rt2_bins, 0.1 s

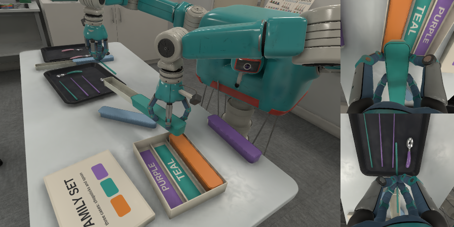R 454 -434 155, 1 -9 -100, -67 73 -7, 1, tips 0 -6 123, 7 0 123, 0 8 122, -8 0 123. L 473 -9 100, 0 -1 -100, 72 70 -1, 56, tips 0 35 122, 35 0 122, 0 -35 123, -35 0 122. Base. Camera 825 326 455, -60 -56 -57, -71 70 6

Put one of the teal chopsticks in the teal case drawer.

0 131 149 131 124 128 130 255 128 128 128 128 128 128 128 128 128 128 128 128 128 128 128 128 128 128 171 128 128 128 128 128 128 128 128 128 128 128 128 128 128 128
